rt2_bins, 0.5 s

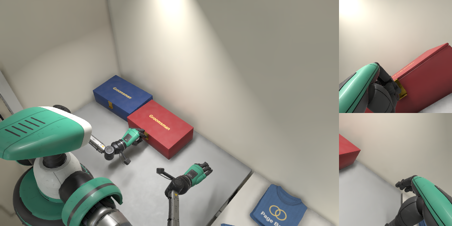R 478 -310 146, 37 1 -93, 93 0 37, 96, tips 15 -12 123, 21 104 125, 4 106 125, -12 107 122, -28 105 102. L 509 71 77, 75 -3 -66, -66 2 -75, 0, tips 21 -44 80, 17 -47 124, 6 -43 74, -10 -40 66, -22 -39 60. Base. Camera -43 -644 1205, 50 47 -73, 68 -73 -1

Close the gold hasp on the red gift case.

0 128 128 128 128 128 128 0 128 128 128 128 128 128 128 128 128 128 128 128 128 128 128 130 128 128 128 128 128 255 128 128 128 128 129 128 128 128 128 128 128 128 128 128 128 128 128 128
